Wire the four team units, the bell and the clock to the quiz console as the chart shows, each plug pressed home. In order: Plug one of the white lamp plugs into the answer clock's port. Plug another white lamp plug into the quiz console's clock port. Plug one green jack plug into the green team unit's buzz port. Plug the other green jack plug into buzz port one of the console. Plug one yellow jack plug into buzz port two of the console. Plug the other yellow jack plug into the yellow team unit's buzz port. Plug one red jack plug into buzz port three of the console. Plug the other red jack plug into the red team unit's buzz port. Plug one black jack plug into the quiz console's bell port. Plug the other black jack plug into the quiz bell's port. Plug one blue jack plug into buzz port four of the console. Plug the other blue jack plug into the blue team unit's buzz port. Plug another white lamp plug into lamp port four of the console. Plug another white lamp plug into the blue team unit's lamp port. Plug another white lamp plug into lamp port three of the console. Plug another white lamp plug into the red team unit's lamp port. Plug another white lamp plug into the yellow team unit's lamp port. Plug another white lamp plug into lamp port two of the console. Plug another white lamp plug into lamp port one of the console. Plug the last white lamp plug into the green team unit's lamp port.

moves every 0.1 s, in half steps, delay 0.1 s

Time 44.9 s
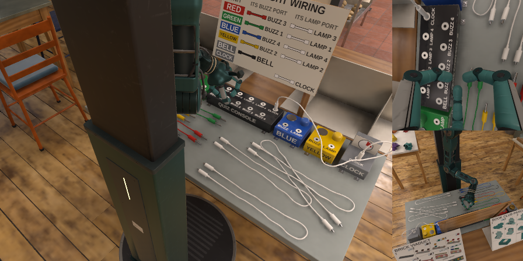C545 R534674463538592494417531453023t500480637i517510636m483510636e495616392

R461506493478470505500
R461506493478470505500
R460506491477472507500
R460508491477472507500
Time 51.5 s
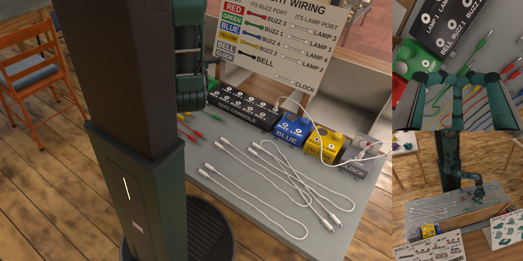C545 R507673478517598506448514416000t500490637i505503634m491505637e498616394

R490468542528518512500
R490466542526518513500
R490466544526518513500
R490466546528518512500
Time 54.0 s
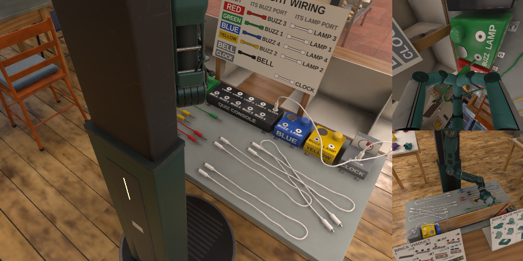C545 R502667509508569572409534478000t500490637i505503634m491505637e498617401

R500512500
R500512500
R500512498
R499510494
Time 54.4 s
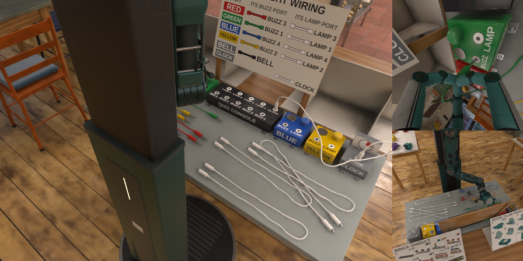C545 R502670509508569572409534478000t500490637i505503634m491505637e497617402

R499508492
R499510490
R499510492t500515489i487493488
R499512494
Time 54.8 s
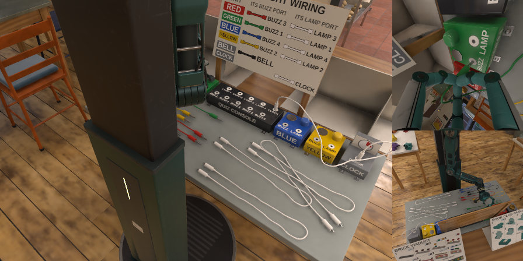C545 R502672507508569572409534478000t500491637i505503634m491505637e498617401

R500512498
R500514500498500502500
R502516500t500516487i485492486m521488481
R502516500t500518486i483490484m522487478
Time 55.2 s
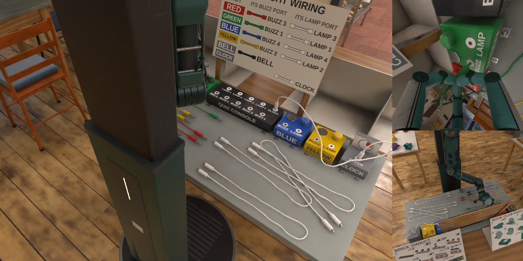C545 R502674507508569572408533478000t500491637i505503634m491505637e497617402

R500516498t500519484i482489481m524486475
R499518496
R501520496
R501524496
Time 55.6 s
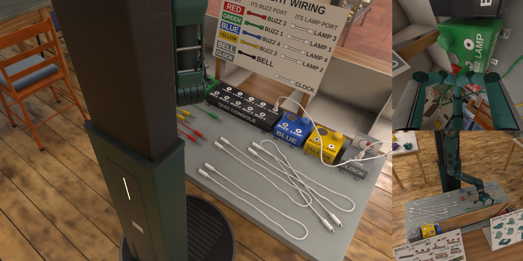C545 R502675507508568573408534478000t500491637i505503634m491505637e497617402

R501528496
R502524498
R501518496
hold
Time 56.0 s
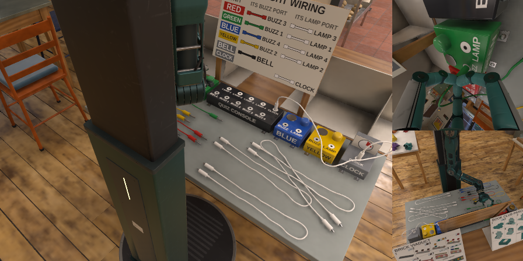C545 R502678507508569572408533478000t500491637i505503634m491505637e497617403

hold
R501502496498500500500t500518485i483490483m523487477
R500494498500500500500t500509491i492495491m514492486
R500492500t500496497i505503499m499500495
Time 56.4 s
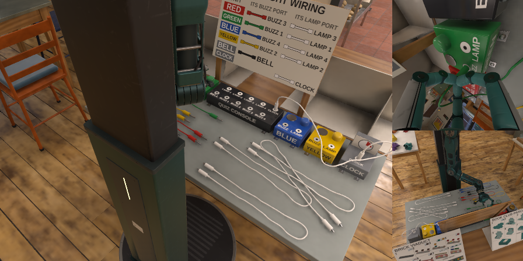C545 R502678507507569572408533478000t500491637i505503634m491505638e497617403

R500488498t500490499i512507502m492505499
R498480484t500489500m490506500
R496474468m491505502
R494464456t500497501m496502501
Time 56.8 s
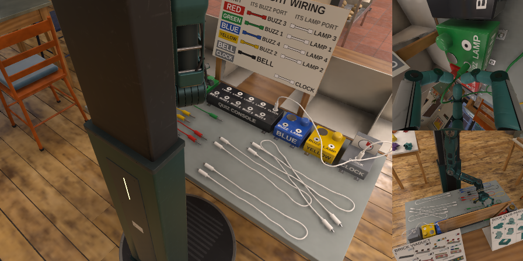C545 R501674504508568573408534478022t500480636i516509636m483510636e498617399

R496460454
R498472468t500501500
R498488488t500501500m501500500
hold
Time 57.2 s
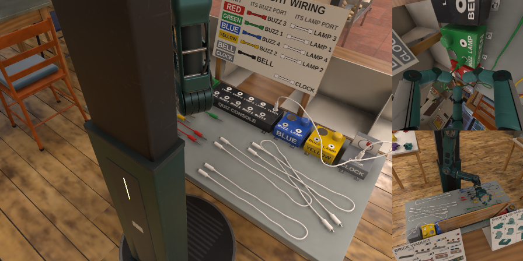C545 R501668497508569572408533478023t500480636i517510636m482510636e501616392

hold
hold
hold
R500496500
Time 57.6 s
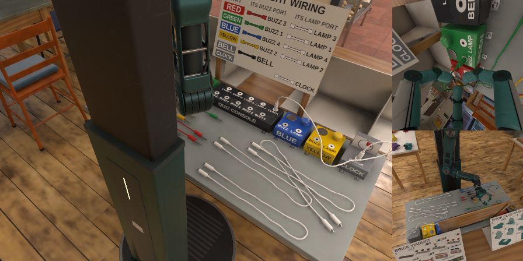C545 R500668498508569572408533478023t500480637i517510636m483510636e501616392

R500484500e500486500
R500474500e500472500
R500474500e500468500
R500486500e500482500
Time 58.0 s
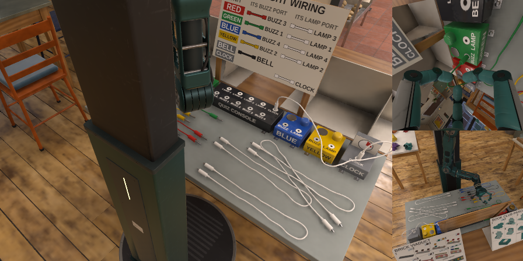C545 R500664498508568572408533478023t500480637i517510636m483510636e501613392

hold
hold
R505512489492512497500
R509526477483524494500
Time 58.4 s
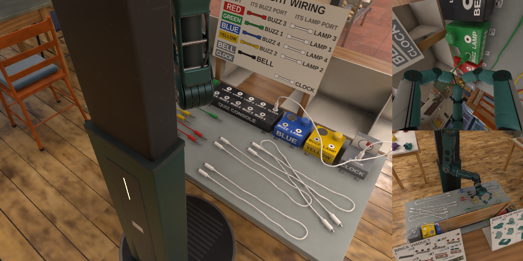C545 R501663497508569572408534478023t500480637i517510636m483510636e501611392

R510530470477528495500
R508528471477528495500
R508528469475528495500
R506526469475528495500
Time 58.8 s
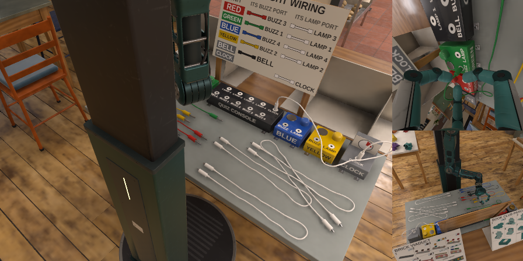C545 R503670491524578558407535492023t500480637i517510636m483510636e500612398

R506524469477528495500
R506524469477528493500
R506524469475528493500
R506522467475528495500
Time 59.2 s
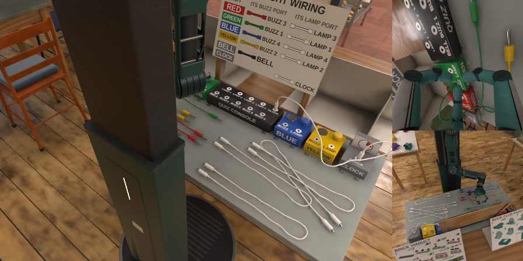C545 R505675484537585538408539505023t500480637i517510636m483510636e497612406

R505518465475528495500
R503516463475528495500
R504516467477528495500
R508518469477528495500
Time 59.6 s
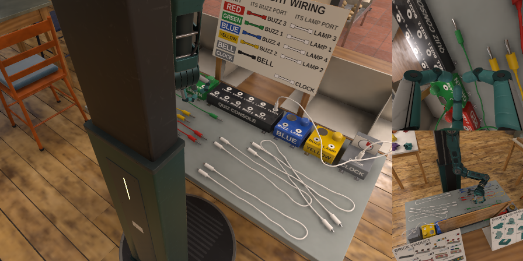C545 R506679476546588515411543516023t500480637i517510636m483510636e492612414

R512518472477528495500
R515518476477528497500
R516514482480524499500
R514510486484518498500
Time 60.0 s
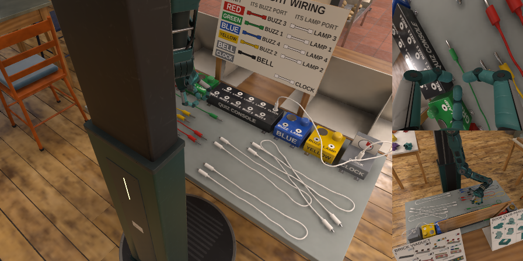C545 R509683469549587491417549526023t500480637i517510636m483510636e489610424

R509506493
R503504495
R500502500500500500500
hold
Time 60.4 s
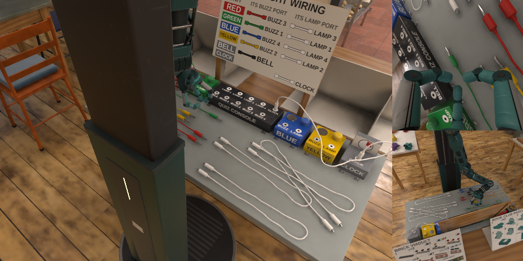C545 R510684468549586484419551527023t500480637i517510636m483510636e488609429

hold
hold
R521522493
R539544487500502500500
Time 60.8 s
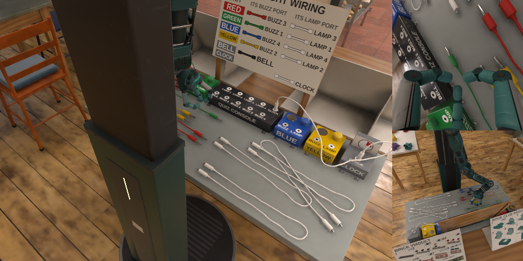C545 R511686468549586484419551527023t500480637i517510636m483510636e488609430

R539548487
R527536492
R516526496
R508518497
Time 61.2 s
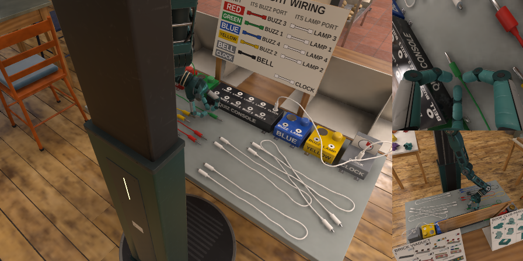C545 R518693465549586483419552528023t500480637i517510636m483510636e488608433

R502510500
R500506500
hold
hold
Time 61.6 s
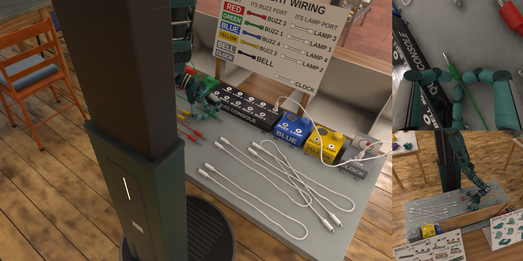C545 R518695465549586483419551528023t500480637i517510636m483510636e488607436

hold
R502500500t500505500i496498500m504498500
R502502500
Rt500505500i496498500m504498500
R500502500t500499500i496498500m504498500
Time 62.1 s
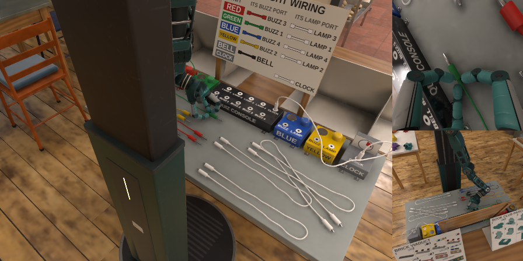C545 R518696465549586483419552528016t500484637i514508636m486508636e488607437

Rt500499500i496498500m504498500
Ri496498500m504498500
Ri499500500m501500500
Rt500504498i495497496m505497496
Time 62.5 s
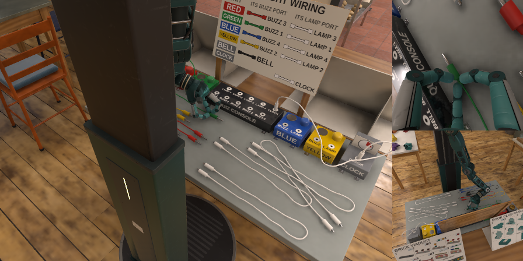C545 R518696465549586483419552528012t500483636i511507637m489506637e488607437

Ri495497496
hold
hold
R500500500t500502500i495497497m505497497
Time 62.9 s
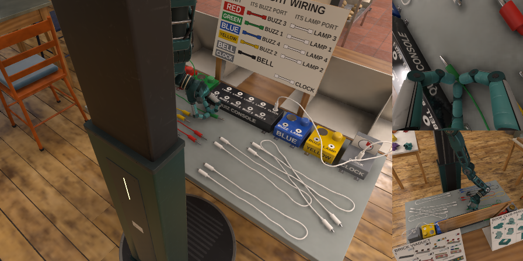C545 R518696465549586483419552528009t500486634i510506636m489506636e488607437

R500494500t500503499i494497496m506497496
R500486500
R500474500t500503499i494496496m507496495
R500468500t500503499i492496495m507496495
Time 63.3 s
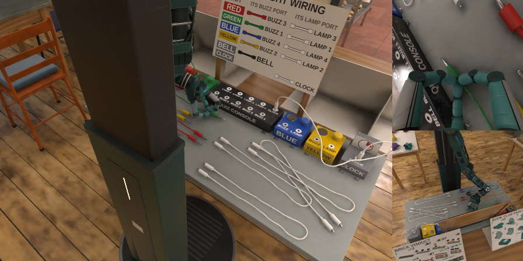C545 R518693465549586483419551528005t500489634i509505636m491505635e489608433

R500476498t500503499i492495495m508496495
Rt500503499i491495494m509495494
R502498500t500503499i490494493m510494493
Rt500503499i489494492m511494492
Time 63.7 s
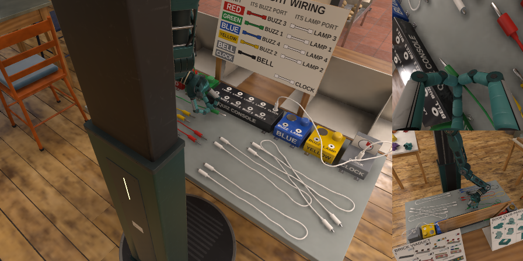C545 R518690465549586483419551528002t500492633i509505636m491505636e490609429

R500500502t500503498i488493491m512493491
Rt500504498i487493490
Ri486492490m513492490
Rt500504498i486492489m514492489
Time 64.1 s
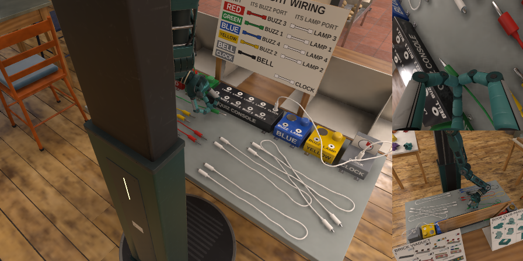C545 R518690465549586483419551528001t500493633i509505636m491505636e490609429

Rt500505497i485491488m515491488
R498492498505504507500t500506496i484491487m516491487
R493480495512508516500i483490486
R493468491517510522500t500507495m517490485
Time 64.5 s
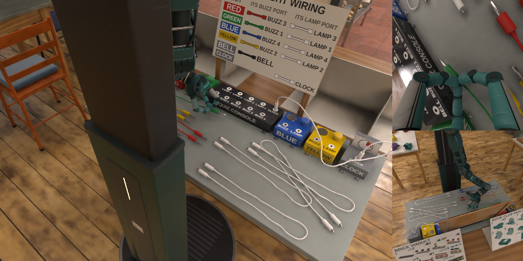C545 R518689465545588485418548531001t500494633i509505637m492505637e490610428

R495462491518512526500i482489485m518490485
R499460496518514528500t500508494i481489484m519489484
R505460505520514526500i480489483m519489483
R508462515520516526500t500509493i480488482m520488482
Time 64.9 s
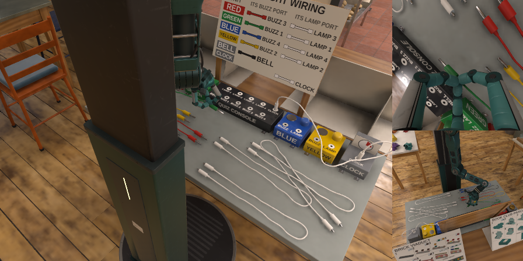C545 R516681464527596493414527543000t500494634i508505637m492505637e495612414

R511464519520518526500t500510492i479488480m521488481
R515462518520518526500i478487480m521488480
R514460516520516526500t500511491i478487479m522487479
R514458516520516526500i477487478m523487478
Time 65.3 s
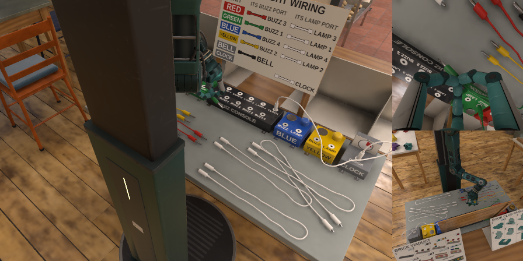C545 R518673468508600505417504556000t500494634i508505638m492505638e496612409

R515460518520514526500t500512490i476486477m523487477
R519464520521514523500i476486476m524486477
R521466521523512523500t500513489i475486475m524486475
R525470523525512523500i475485474m525486475
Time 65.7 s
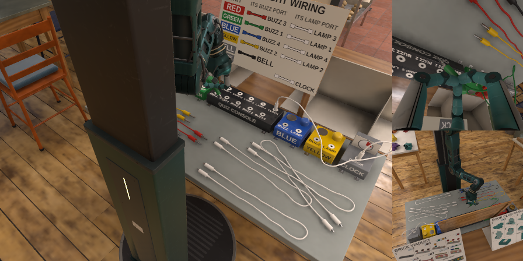C545 R521665472491598520425480563000t500494634i508505638m492505638e496612408

R527474522526512525500t500514488i474485473m525485474
R530476524526512525500
R539468531529512522500t500515486m524486474
R546460540531514520500t500516485i473484471m524486474
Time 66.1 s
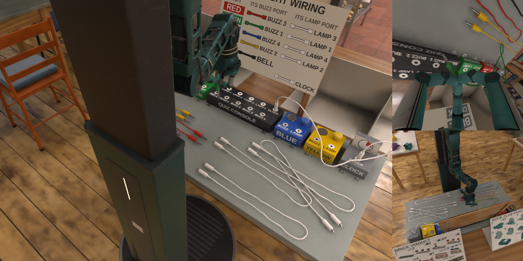C545 R523662475475590536436457564000t500494636i508505640m495503637e496612408

R544460542526512513500i472484467
R499506504493496493500t500517486i470483464
Rm524486475
Rt500517485i475486472
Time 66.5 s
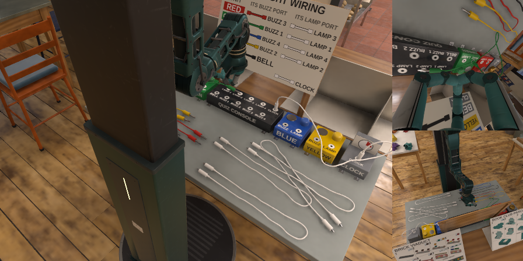C545 R525661475472587540439452563000t500494636i505503638m495503637e497612409

hold
Ri476486473m523487475
Rt500513488i480489478m519489480
Rt500509492i485491484m515491486
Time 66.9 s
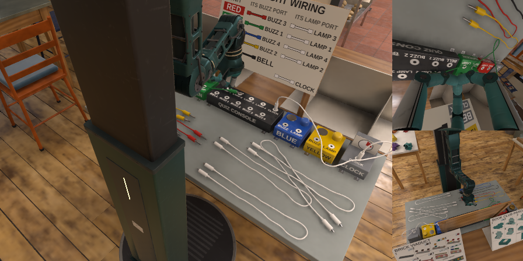C545 R525662475472588539439453563000t500494636i506503638m495503637e496612408

Rt500505495i490494489m510494491
Rt500501498i495497494m504497496
R500502502497498494500t500499499i497498496m502499498
R503508510490492485500t500494500i502501497m497502499
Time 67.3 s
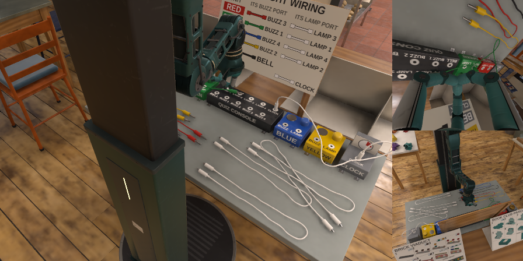C545 R525662475473588539438453563000t500493635i507504638m494503636e496612408

R506516517483486478500t500488501i509505498m490506500
R507518521480484472500t500486502i512507499m487508500
R505518522478484473500t500490501m489506501
R503514522480484472500t500496501m494503501
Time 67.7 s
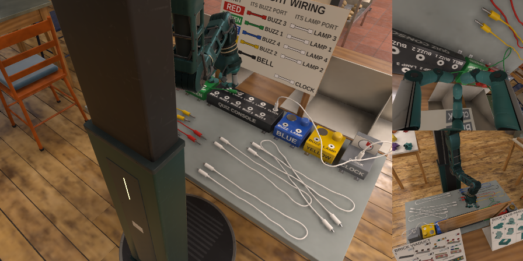C545 R526665478485595526426472561020t500480636i515509636m484509636e498612412

R502514518480484472500i502501500m499501500
R502514516480484472500t500501500
R502514516482484472500i499500500
R502514518482484472500m501499500
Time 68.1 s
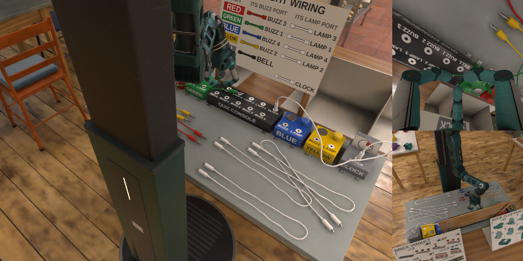C545 R527668482502599510416496555027t500478637i519511636m481511636e499611420

R502514516482484472500t500501500
R502512516482482470500
R502512516480482471500t500501500i499499500
R502510518482484472500t500501500
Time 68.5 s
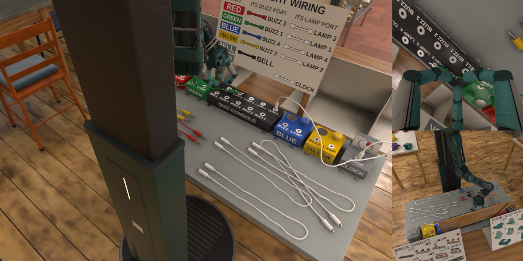C545 R528671485522597499412521543025t500479637i518510636m482510636e497610426

R505508520482484472500
R505508522482482472500m501500500
R503506522482484474500
R500504518487486480500
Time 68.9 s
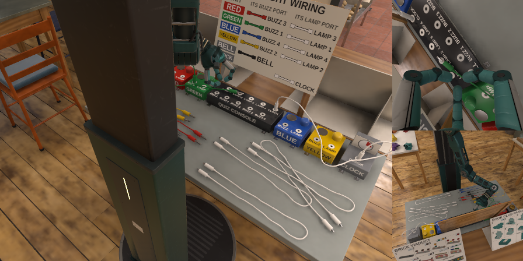C545 R530673489542590490414543528023t500480637i517510636m483510636e495607436

R500502512492490487500
R501502506495494495500
hold
R502502500500500500500
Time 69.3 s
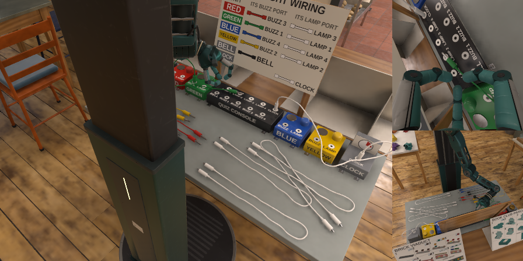C545 R530673491550586487417552520023t500480637i517510636m483510636e493605442

hold
R500500500
hold
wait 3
R519522493
